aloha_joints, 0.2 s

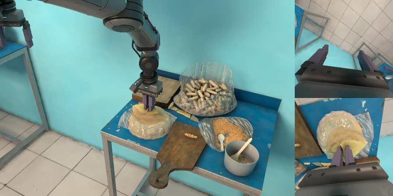R joints 56 45 -96 43 -52 5 114, 480 -512 815, 0 0 -100, 40 92 0, 13. L joints 27 -13 -27 86 5 -115 25, 511 -9 1059, 0 0 -100, 0 100 0, 94. Torso joints 578. Base. Camera -400 -576 1470, 82 7 -57, 8 -100 0
[0.474, -0.221, -0.473, 1.493, 0.081, -2.010, 0.445, 1.00, 0.983, 0.787, -1.679, 0.754, -0.903, 0.081, 1.996, 0.14, 0.578, 0.000, 0.000, 0.000]

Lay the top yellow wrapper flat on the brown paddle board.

[0.474, -0.221, -0.473, 1.493, 0.081, -2.010, 0.445, 1.00, 0.986, 0.797, -1.676, 0.767, -0.907, 0.076, 1.997, 0.09, 0.578, 0.000, 0.000, 0.000]
